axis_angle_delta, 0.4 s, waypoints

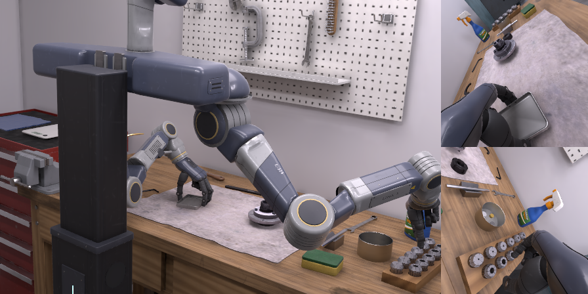R 415 -582 121, 10 -18 -98, 89 45 1, 23, tips 15 21 124, 15 73 126, 6 44 74, -10 40 66, -21 40 60. L 451 164 19, 0 0 -100, -30 95 0, 70, tips 15 -3 125, 24 -89 125, 6 -89 125, -10 -40 58, -21 -40 53. Base. Camera -932 -956 677, 78 57 -26, 60 -80 4

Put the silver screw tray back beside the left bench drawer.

right position: 0.0 0.0 0.0; rotation: 0.52 0.82 -0.26 0.5; gripper: 2.3; thumb: 0.0 0.0 0.0; index: 0.0 0.0 0.0; middle: 0.0 0.0 0.0; little: -0.1 0.0 -0.1
left position: 0.7 0.6 2.5; rotation: 0.02 0.01 1.00 5.4; gripper: 5.5; thumb: 0.1 -1.3 0.0; index: 0.0 0.6 0.0; middle: 0.0 0.7 0.0; ring: 0.0 -0.1 -0.2; little: 0.0 -0.1 -0.1
base: 0.0 0.0 0.0
